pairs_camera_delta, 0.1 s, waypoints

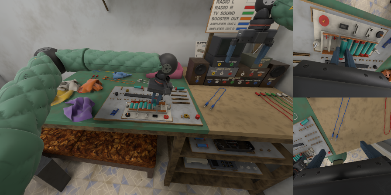R 436 -170 492, 0 82 57, 98 12 -17, 110. L 45 22 573, -17 75 64, -98 -19 -5, 17. Base. Camera 1231, 0 -82 -57

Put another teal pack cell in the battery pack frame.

R: position x=+0 y=+0 z=+0 rotation rx=+0.0 ry=+0.0 rz=-0.1 | L: position x=+0 y=+1 z=+0 rotation rx=+0.1 ry=-0.5 rz=-0.5 grip=-17 | base forward=+0 left=+0 turn_left=+0.0
